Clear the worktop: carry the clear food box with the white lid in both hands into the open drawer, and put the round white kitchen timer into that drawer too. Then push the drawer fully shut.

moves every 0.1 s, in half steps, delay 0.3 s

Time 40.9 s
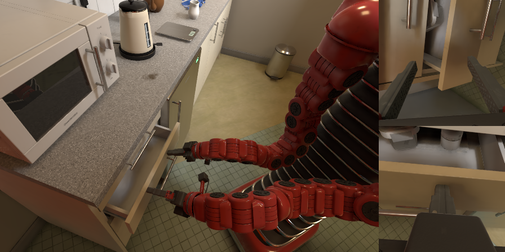C549 R494697380423557528534499594000e593668361 L492673320432561541567574501080e586639306

R449496518
R460496514
R470496512
R477498509
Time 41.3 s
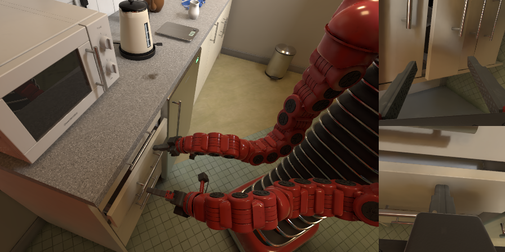C549 R481697384423557528534500594000e583667364 L492673320432561541568574501080e586639306

R487500505
R490496502
hold
hold
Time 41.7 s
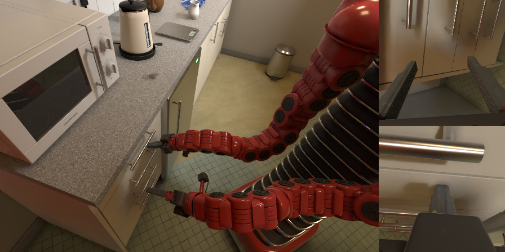C549 R474697387423557528533500594000e576666366 L492673320433561541568574501080e586639306

R494496501
hold
hold
R506496499500500502510
